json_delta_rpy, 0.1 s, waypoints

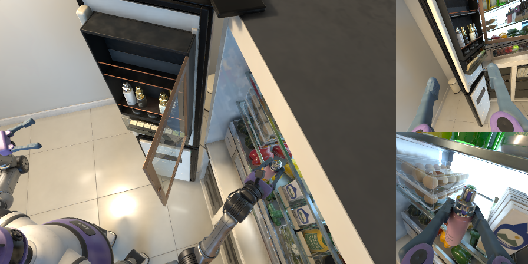R 697 -584 100, 95 -27 -15, -27 -96 0, 33. L 372 285 39, 84 -54 -9, -54 -84 -6, 100. Camera 321 -448 862, 42 19 -89, 49 -87 4

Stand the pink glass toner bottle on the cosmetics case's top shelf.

{"right": {"position": {"x": -25.4, "y": 14.4, "z": 15.0}, "rotation": {"roll": -0.1, "pitch": 0.1, "yaw": -0.6}, "grip": 0.00}, "left": {"position": {"x": -0.5, "y": 0.4, "z": 0.0}}}
